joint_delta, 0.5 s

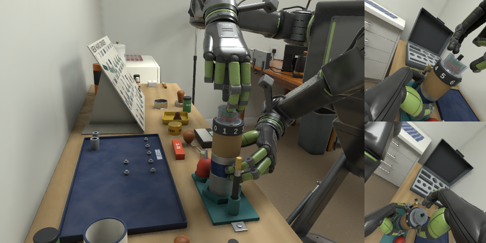R joints 97 23 -85 86 97 -61 -1, 522 23 208, 0 0 -100, 44 90 0, 50, tips 15 14 124, 24 79 125, 6 80 125, -10 40 64, -22 41 58. L joints 90 -1 -127 102 31 -109 -144, 520 24 75, 90 -23 -38, -25 -97 0, 47, tips 15 -16 124, 23 -78 125, 6 -79 125, -10 -43 56, -22 -42 50. Torso joints 367. Base. Camera 859 405 350, -49 -80 -35, -86 51 3

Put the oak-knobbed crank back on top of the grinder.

R502633523586571460388500t500500500i500500500m500500500r500500503l501499501 L502500501501500499499485t502469492i499516496m500515497r500501500l500500500 T498 B500500500
